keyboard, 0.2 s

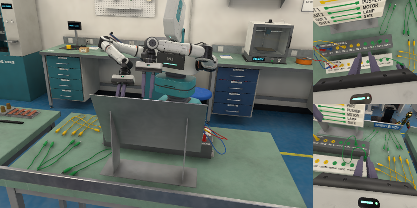R -198 554 1319, -11 67 -74, -98 3 17, 12. L -36 464 1200, -6 96 -27, -99 -1 17, 27. Base. Camera 725, 1 39 92, 100 -3 0

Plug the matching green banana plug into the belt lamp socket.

R> d12 f34 s8 x12 L> d1
